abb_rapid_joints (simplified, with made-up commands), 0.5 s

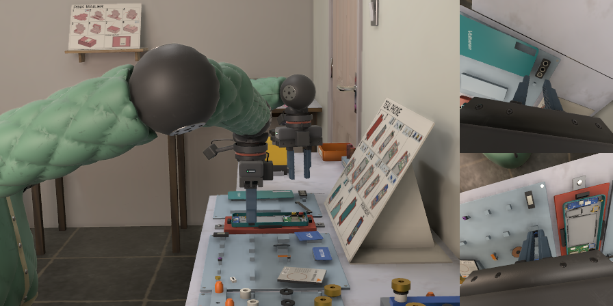R joints 111 4 -101 102 -71 77 -98, 585 257 877, -1 0 -100, -20 98 0, 9. L joints 128 83 -119 108 98 -94 -43, 639 605 889, 2 -4 -100, 92 38 0, 28. Torso joints 449. Camera 857 -1072 1269, -23 96 -19, 97 23 -3
T_ROB_R: MoveAbsJ [111.4,3.6,-100.6,101.8,-70.6,77.1,-97.5], v10, fine, tool0;
T_ROB_R: g_MoveTo 9.0;
T_ROB_L: MoveAbsJ [127.7,82.9,-119.2,107.6,98.0,-94.4,-43.4], v10, fine, tool0;
T_ROB_L: g_MoveTo 28.3;
Set_torso [448.5];

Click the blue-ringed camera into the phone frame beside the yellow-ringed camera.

T_ROB_R: MoveAbsJ [108.9,-7.6,-99.7,85.0,-70.3,79.6,-102.3], v300, fine, tool0;
T_ROB_L: MoveAbsJ [127.7,82.9,-119.1,107.7,98.0,-94.4,-43.3], v10, fine, tool0;
